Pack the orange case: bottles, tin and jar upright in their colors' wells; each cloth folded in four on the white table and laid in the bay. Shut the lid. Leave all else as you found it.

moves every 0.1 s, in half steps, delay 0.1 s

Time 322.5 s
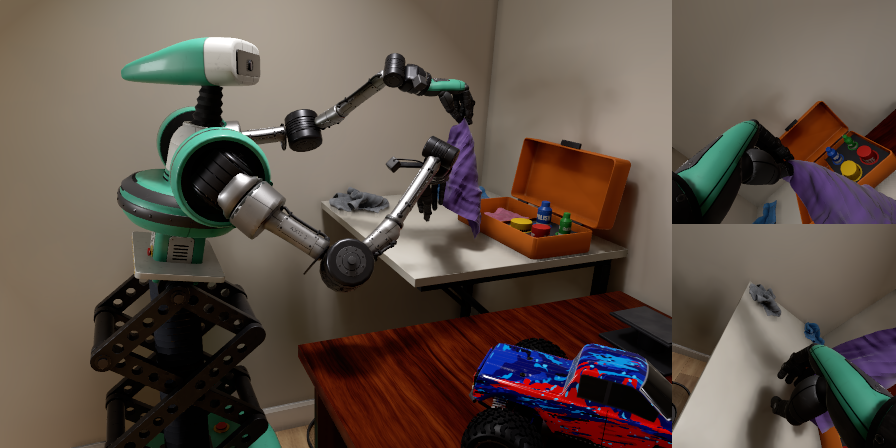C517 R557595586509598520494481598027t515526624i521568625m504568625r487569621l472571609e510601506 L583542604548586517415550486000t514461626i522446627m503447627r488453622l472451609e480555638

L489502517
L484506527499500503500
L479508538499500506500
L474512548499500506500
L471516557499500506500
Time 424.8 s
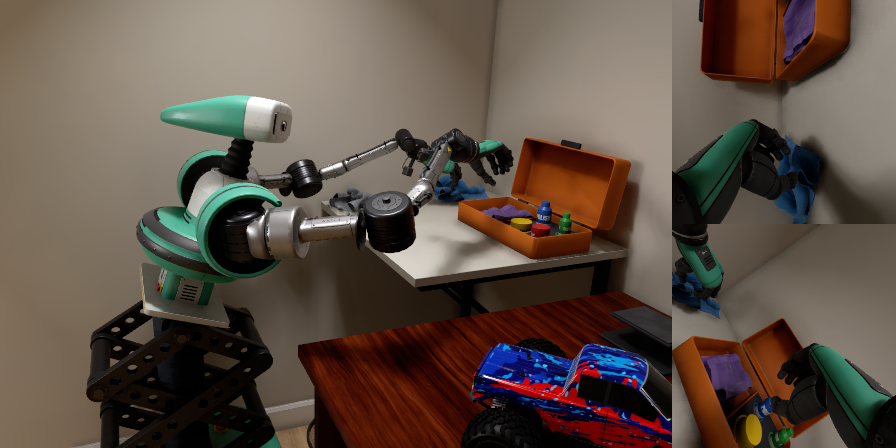C517 R604579613557579523544447572026t515526624i521567625m504567626r488568621l472569609e530579511 L591605696526576560405507531026t515473625i521432625m504433625r487432622l472430609e478596668

L500504500500498500500
L500508500502494499500
L504514502502490499500
L508520505499486498500
L509528506499482498500
L511534510500480500500
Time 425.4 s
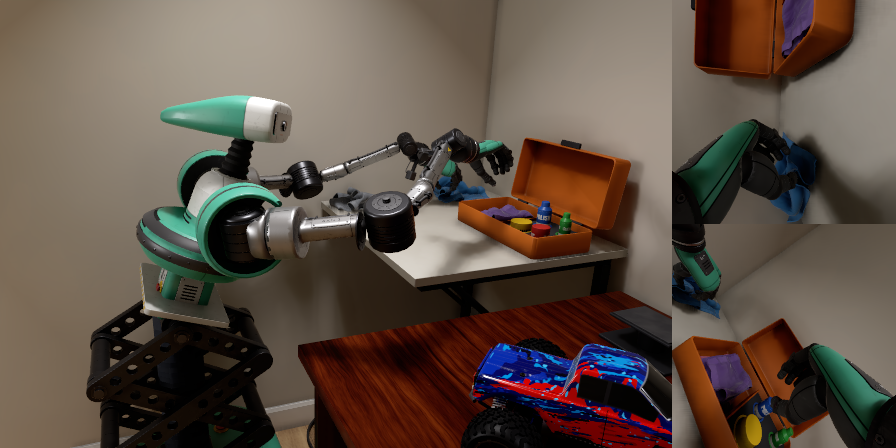C517 R604579613557579523544447572026t515526624i521567625m504567626r488568621l472569609e530579511 L592608697521576562403508523026t515473625i521432625m504433625r487432622l472430609e479597665

L511532517500488500500
L509526518500496500500
L505518516
L503510512
L502504506
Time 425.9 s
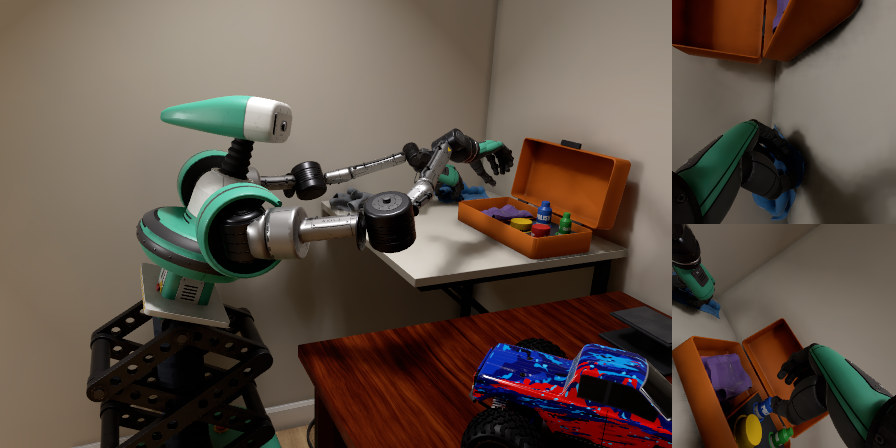C517 R604579613557579523544447572026t515526624i521567625m504567626r488568621l472569609e530579511 L594616701516576563402508516026t515473625i521432625m504433625r487432622l472430609e482596661

hold
hold
hold
hold
L498502501
L500504500
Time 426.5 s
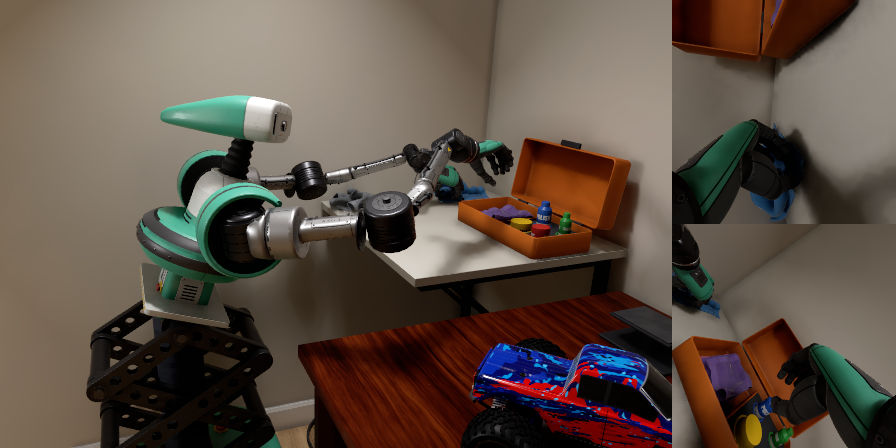C517 R604579613557579523544447572026t515526624i521567625m504567626r488568621l472569609e530579511 L595616701516576563402508516026t515473625i521432625m504433625r487432622l472430609e482596661

L500506500
L499504498
L497504499
L498506501
Li500501500
